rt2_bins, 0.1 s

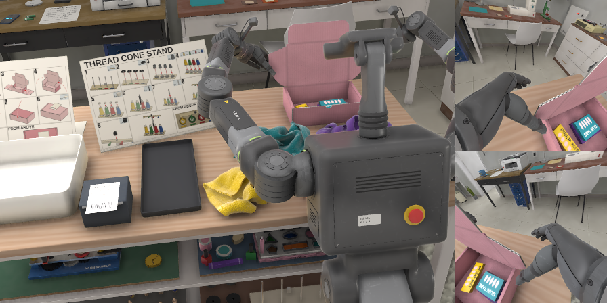R 757 -202 133, -14 70 -70, 99 8 -12, 96, tips 15 -12 123, 21 106 124, 4 107 125, -13 107 122, -28 105 102. L 767 115 132, -16 -70 -70, -99 11 11, 96, tips 15 12 123, 21 -105 124, 4 -106 126, -13 -107 122, -28 -104 102. Base. Camera -812 390 856, 83 -5 -56, -10 -99 -5

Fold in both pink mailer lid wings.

0 126 132 128 128 128 131 0 128 128 128 128 128 128 128 128 128 128 128 128 128 128 128 125 126 128 128 128 125 0 128 128 128 128 128 128 128 128 128 128 128 128 128 128 128 128 128 128
